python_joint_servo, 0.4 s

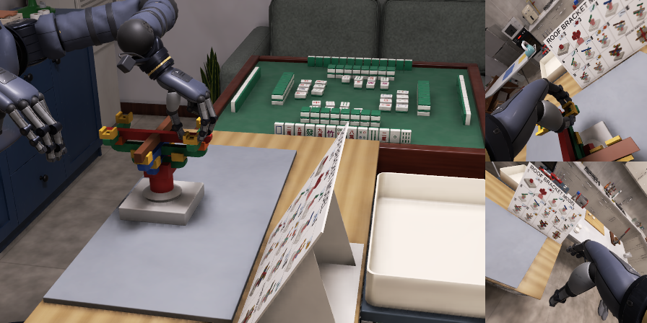R joints 92 77 -50 123 87 -98 43, 424 -334 329, 0 0 -100, 100 0 0, 96, tips 15 -12 123, 21 106 124, 4 106 125, -13 107 122, -28 104 102. L joints 101 26 -90 106 62 -86 82, 557 40 214, 4 -1 -100, -100 -4 -4, 25, tips 15 -26 124, 23 -67 126, 6 -66 126, -10 -43 56, -22 -42 51. Torso joints 610. Camera 1033 -1199 743, -26 87 -41, 96 28 -2
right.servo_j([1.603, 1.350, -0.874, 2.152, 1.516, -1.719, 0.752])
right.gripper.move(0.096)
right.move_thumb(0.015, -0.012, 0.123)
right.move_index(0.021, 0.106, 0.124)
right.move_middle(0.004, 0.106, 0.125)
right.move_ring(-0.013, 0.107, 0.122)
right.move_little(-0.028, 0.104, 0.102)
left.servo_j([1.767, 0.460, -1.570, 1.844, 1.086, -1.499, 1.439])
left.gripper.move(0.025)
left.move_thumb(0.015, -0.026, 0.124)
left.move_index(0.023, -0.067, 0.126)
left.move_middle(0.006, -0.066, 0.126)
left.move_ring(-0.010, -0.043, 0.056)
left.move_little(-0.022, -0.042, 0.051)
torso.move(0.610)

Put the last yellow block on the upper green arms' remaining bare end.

left.servo_j([1.764, 0.459, -1.571, 1.843, 1.084, -1.498, 1.439])
left.move_thumb(0.015, -0.025, 0.124)
left.move_middle(0.006, -0.067, 0.126)
left.move_little(-0.021, -0.042, 0.051)
